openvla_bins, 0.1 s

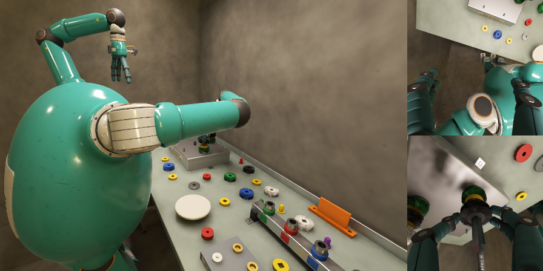R 5 15 1006, -43 81 39, -36 24 -90, 50, tips 0 -33 145, 12 34 146, -12 34 146. L -361 -249 870, -3 95 33, 66 26 -70, 126, tips 0 75 145, 12 -74 147, -12 -74 147. Base. Camera 489, 3 -94 -33

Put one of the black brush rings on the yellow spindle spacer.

128 131 129 128 128 128 71 128 125 130 128 130 129 128 132 130 128 128 128 128 128 128 255 128 128 128 128 128 128 128 128 128 128 128 128
